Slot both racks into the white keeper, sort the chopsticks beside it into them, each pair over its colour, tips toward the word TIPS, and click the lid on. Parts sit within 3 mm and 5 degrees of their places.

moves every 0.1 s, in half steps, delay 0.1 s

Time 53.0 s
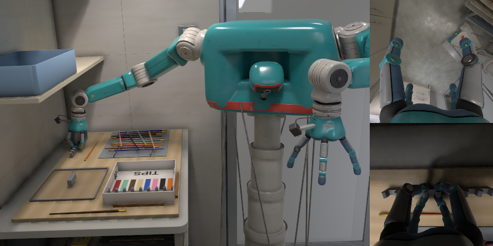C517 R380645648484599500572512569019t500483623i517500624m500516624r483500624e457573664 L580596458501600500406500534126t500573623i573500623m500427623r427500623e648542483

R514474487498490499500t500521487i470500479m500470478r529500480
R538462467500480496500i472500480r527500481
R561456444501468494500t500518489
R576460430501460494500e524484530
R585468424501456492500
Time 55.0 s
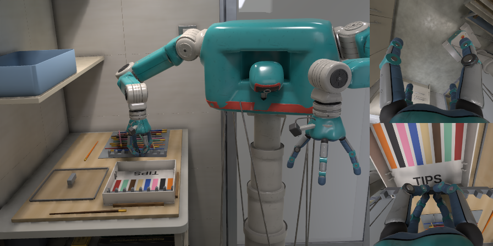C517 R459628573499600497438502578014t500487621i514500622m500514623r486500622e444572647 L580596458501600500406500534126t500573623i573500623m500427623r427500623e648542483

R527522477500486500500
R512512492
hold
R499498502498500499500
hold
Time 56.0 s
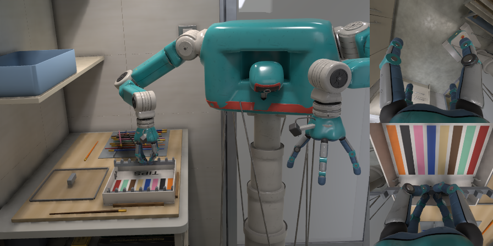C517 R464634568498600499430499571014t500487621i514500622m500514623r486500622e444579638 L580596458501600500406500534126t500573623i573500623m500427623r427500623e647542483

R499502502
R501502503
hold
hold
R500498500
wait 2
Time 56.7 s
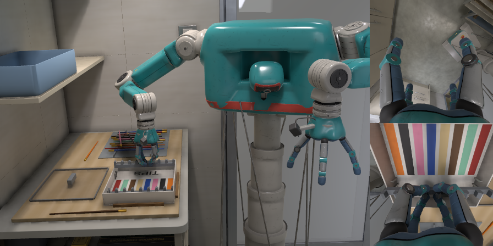C517 R464635569498600499430499571014t500487621i514500622m500514623r486500622e444579638 L580596458501600500406500534126t500573623i573500623m500427623r427500623e647542483

hold
R502500501501500503500
hold
R502502501i473501482m500470478r527501481
R499502502i473501482r527501481
R499504502i473501481r527501481
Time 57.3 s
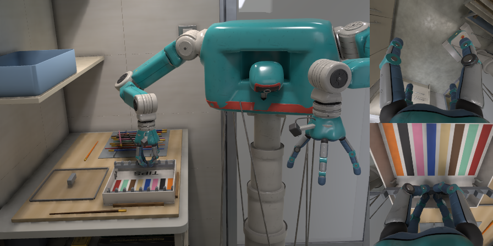C517 R464636568497600500430498571014t500487621i514500622m500514623r486500622e445580638 L580596458501600500406500534126t500573623i573500623m500427623r427500623e647542483

R499504502i473501481r527501481
R502506501i473501481r527501481
R502506501i473501481r527501481
R500508500i473501481m500470477r527501481
R500508500i473501481r527501481
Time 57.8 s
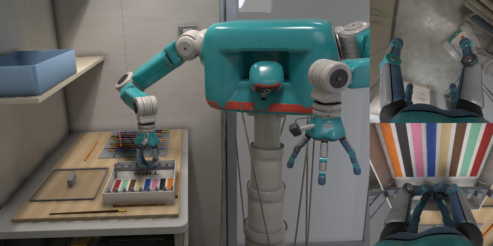C517 R464638568497600500430498571014t500487621i514500622m500514623r486500622e445581638 L580596458501600500406500534126t500573623i573500623m500427623r427500623e647542483

R502508501i473501481r527501481
R502508501t500516490i473502481r527501481
R499510502i473502481r527502480
R499510502i473502482r527502481
R502508501i473502481r527502481
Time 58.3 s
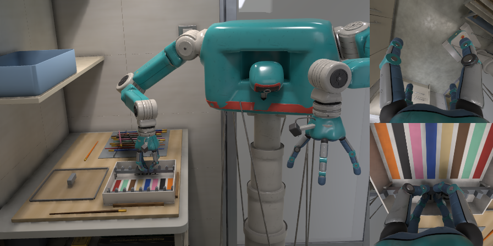C517 R464641569497600500430498571014t500487621i514500622m500514623r486500622e446581638 L580596458501600500406500534126t500573623i573500623m500427623r427500623e647542483

R502508501i473502481r527502481
R500508500i473502481r527502481
R500510500i473502481r527502481
R500508500i473502481r527502481
R500508500i473502481r527502481
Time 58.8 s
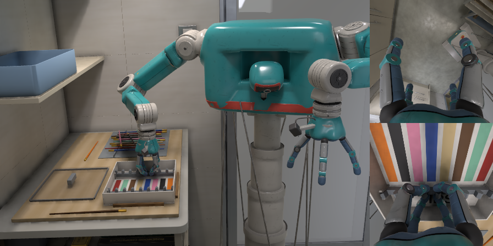C517 R464644568497600500430498571014t500487621i514500622m500514622r486500622e447583638 L580596458501600500406500534126t500573623i573500623m500427623r427500623e647542483

R500508500i473502481r527502481
Ri473502481r527502481
R500498500i473502481r527502481
Ri473502481r527502481
Ri473502481r527502481
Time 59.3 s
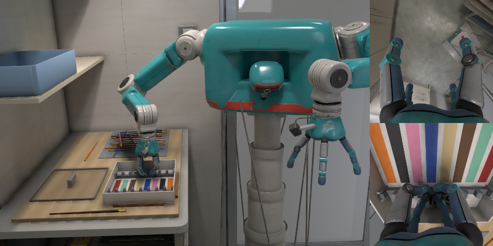C517 R464645568497600500430498571014t500487621i514500622m500514622r486500622e447583638 L580596458501600500406500534126t500573623i573500623m500427623r427500623e647542483

Ri473502481r527502481
Ri473502481r527502481
Ri473502481r527502481
R502498501t500511494i481501489m500479487r519501489
Rt500503499i495500498m500495498r505500498
R502496501t500499500i501500500m500501500r499500500
Rt500498500i502500500m500502500r498500500
R499498502t500497500i503500500m500503500r497500500
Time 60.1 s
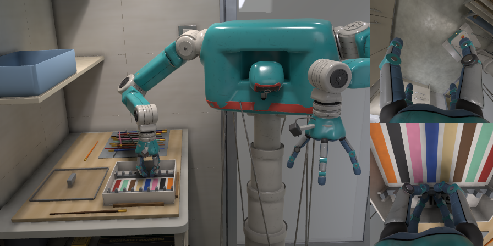C517 R464645568497600500430498571019t500484622i516500622m500516623r484500622e447583638 L580596458501600500406500534126t500573623i573500623m500427623r427500623e647542483

Rt500495500i505500500m500506500r495500500
Rt500493500i507500500m500507499r494500500
Rt500493501m500506500r494500501
Rt500497501m500503500r497500501
Ri501500501
hold
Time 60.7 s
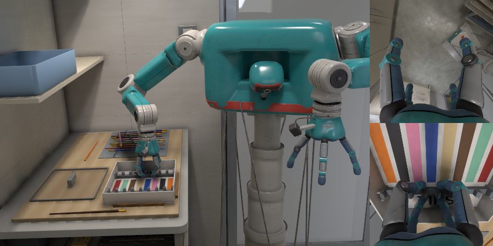C517 R464645568497600500430498571033t500477623i523500623m500523623r477500623e447583638 L580596458501600500406500534126t500573623i573500623m500427623r427500623e647542483

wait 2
R499486502t500505500i495500500m500496500r506500500
R498470506498504499500i494500500
R485448520501512498500m500496500
R468434538501522498500t500501500i498500499m500499500r502500499
R445440561501536498500t500509497i487500494m500487495r513500494e496436570
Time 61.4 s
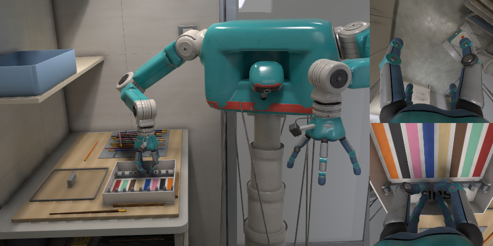C517 R462637571497600500434498575025t500482623i518500623m500520623r482500623e444576643 L580596458501600500406500534126t500573623i573500623m500427623r427500623e647542483

R429458578499548497500t500502500i499500500m500497500r501500500e514434589
R421478588499554497500t500505498i492500497m500492497r508500497e529442593
R417492591501558498500t500497501i505500502m500503502r495500502e541458586
R415500590501558498500i504500502m500503502e547474573
R415500590501556498500e548486560
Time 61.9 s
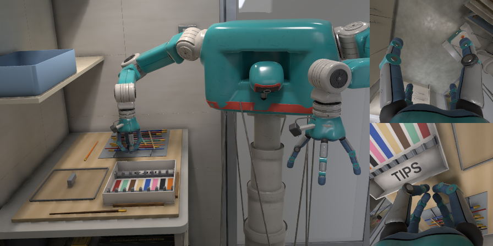C517 R444630591499600500471500596013t500486622i512500621m500513621r489500621e450564662 L580596458501600500406500534126t500573623i573500623m500427623r427500623e647542483

R415500592500556500500t500499501e546490550
R417500591500556500500
R417500591500556500500r499500501
R417500591500556500500
R417506591502556501500
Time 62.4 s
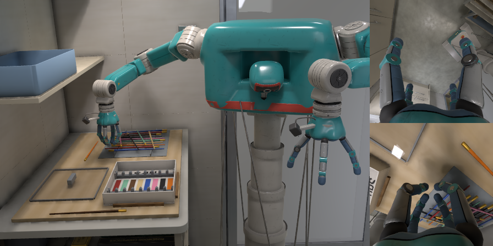C517 R419630618501600499529501596020t500484623i516500623m500516623r483500623e462561675 L580596458501600500406500534126t500573623i573500623m500427623r427500623e647542483

R418514589502554501500
R423534582502552501500
R433552574500546500500
R455546548500530500500
R476530525502516501500
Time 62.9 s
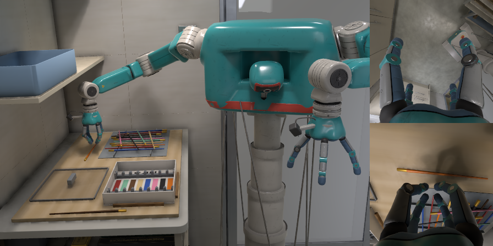C517 R399639640501600499570500572020t500484623i516500623m500516623r483500623e461566672 L580596458501600500406500534126t500573623i573500623m500427623r427500623e648542483

R492512509
hold
hold
hold
R497508501
R495518502500502500500
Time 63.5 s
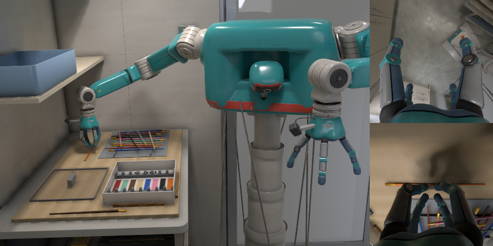C517 R397641642500600500572500569020t500484623i516500623m500516623r483500623e460567670 L580596458501600500406500534126t500573623i573500623m500427623r427500623e647542483

R496522500
R499520502
R500512500
hold
hold
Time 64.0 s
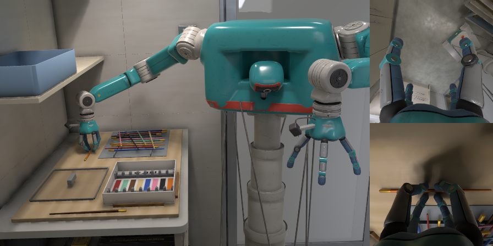C517 R397646642501600500573500568020t500484623i516500623m500516623r483500623e460569669 L580596458501600500406500534126t500573623i573500623m500427623r427500623e647542483

R502498501t500504500i495500500m500496500r505500500
Rt500505500m500495500r506500500
Rt500505500i494500500m500494500
Rt500505500i494500500m500494500r506500500
Rt500505500i494500500m500494500r506500500
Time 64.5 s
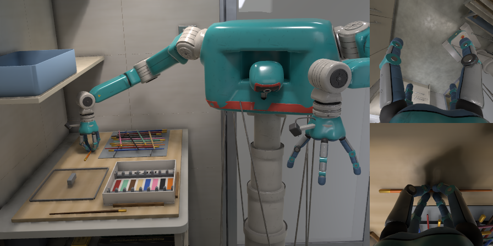C517 R397646642500600500573500568009t500489623i511500624m500511624r488500624e460570669 L580596458501600500406500534126t500573623i573500623m500427623r427500623e647542483

Rt500505500i499500499m500494499r501500499
Rt500502498i494500496m500494496r506500496
Rt500505497i490500494m500491494r510500494
Rt500504496
Rt500505497i490500495m500491495r509500495
Rt500505497i489500494m500490494r511500494
Ri488500493m500489493r512500493
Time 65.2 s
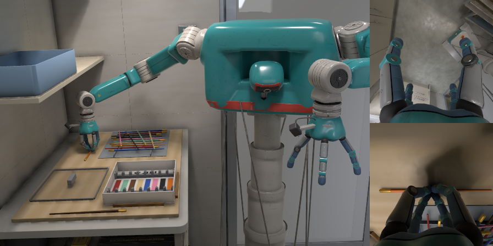C517 R397646642501600500573500568003t500492622i510500623m500509623r491500623e460569669 L580596458501600500406500534126t500573623i573500623m500427623r427500623e647542483

Rt500506496i486500492m500487492r513500492
R502498501
R507486494e508502506
R516470483
R541460457
R564456434
R579460419
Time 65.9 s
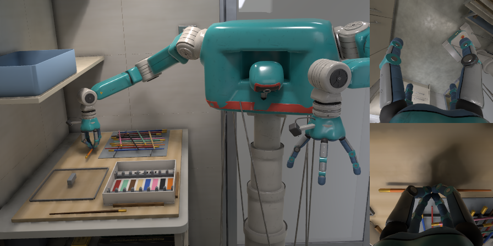C517 R403640635500600500573500568003t500492622i509500623m500509623r491500623e463567673 L580596458501600500406500534126t500573623i573500623m500427623r427500623e647542483

R585464408498500499500
R588460407e503506499
R587456409e493510491
R587458409e483512479
R588466407499498497500e473518467
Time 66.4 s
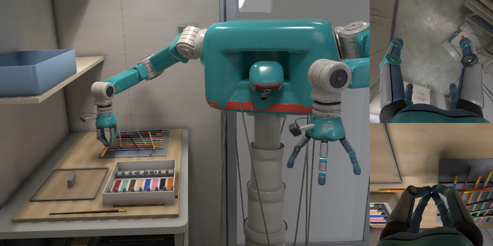C517 R426630611500600500573500568003t500492622i509500623m500509623r491500623e462568672 L580596458501600500406500534126t500573623i573500623m500427623r427500623e647542483

R586480407498498488500
R585492408500500480500
R583496409500500474500
R584496408499498467500
R584496408498498464500
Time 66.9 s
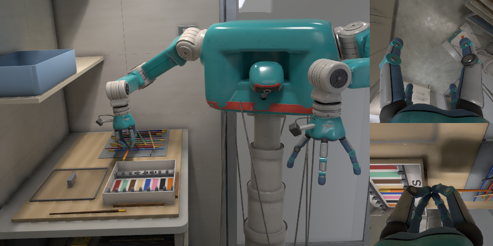C517 R449627585515599500571489569003t500492622i509500623m500509623r491500623e452578654 L580596458501600500406500534126t500573623i573500623m500427623r427500623e648542483

R583496409500498465500e475538411
R583496409500500465500e482536410
R583500409499500467500
R579510414498500469500
R569520425499500471500
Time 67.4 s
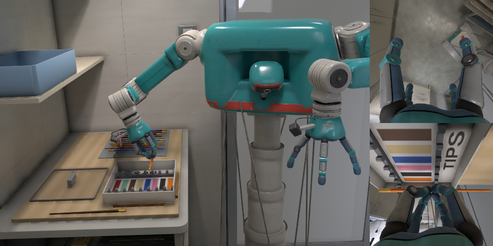C517 R470627562543590500565469570003t500492622i509500623m500509623r491500623e449587634 L580596458501600500406500534126t500573623i573500623m500427623r427500623e648542483

R548524449500500480500
R525524474498500490500
R510514491497500497500
hold
R499498502500500500500
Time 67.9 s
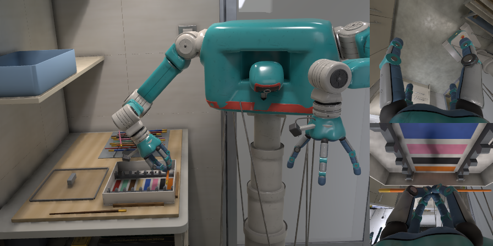C517 R482633550557582499559460570003t500492622i509500623m500509623r491500623e453595622 L580596458501600500406500534126t500573623i573500623m500427623r427500623e648542483

hold
R499498502
R502502501
R504508500
R504520502502500501500
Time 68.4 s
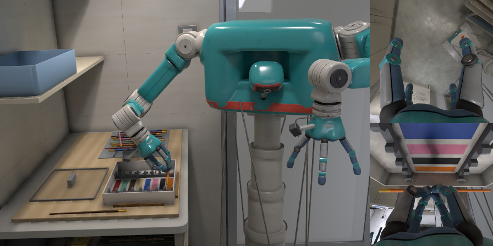C517 R482633549557582499559460570003t500492622i509500623m500509623r491500623e453596622 L580596458501600500406500534126t500573623i573500623m500427623r427500623e647542483

R504530502
R504532502500500500500
R504532502
R502522501
R502514501i487500493m500488493r512500493e512510498
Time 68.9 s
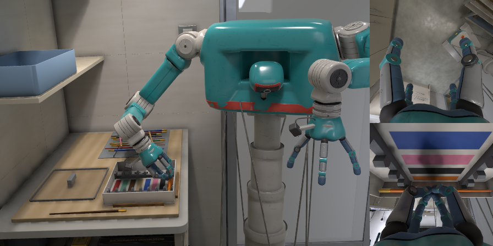C517 R483642550557582500559459570003t500492622i509500623m500509623r491500623e456597622 L580596458501600500406500534126t500573623i573500623m500427623r427500623e647542483

Rt500504498i491500495m500492495r508500495
Rt500498500i499500498m500499498r501500498
Rt500494501i504500500m500505500r495500500
Rt500494502i505500501m500506501r494500501
R500498500t500494501i505500501m500506501
